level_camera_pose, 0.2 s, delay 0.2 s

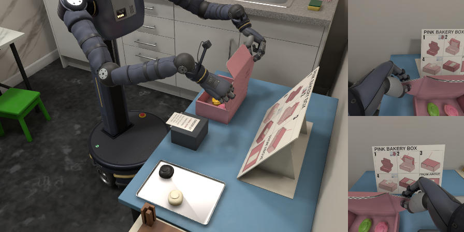R 184 705 968, 42 80 43, 72 0 -70, 0, tips 15 37 125, 24 51 126, 7 53 126, -10 40 66, -21 39 59. L 331 707 1229, -15 80 -58, -97 0 25, 0, tips 15 -38 124, 23 -50 124, 6 -53 126, -10 -40 64, -21 -39 58. Base. Camera 890, -2 64 77, 100 3 0
R546676492542580543572500430000t500500500i500500500m500500500r500500500l500500500 L583677557485580442403500525000t500500500i500500500m500500500r500500500l500500500 B500500500

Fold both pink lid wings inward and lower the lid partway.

R546676492544580541569499428000t503527487i497488494m498486492r500500495l501501496 L582677557487580441403500522000t504474488i497512495m499514492r500500496l501500497
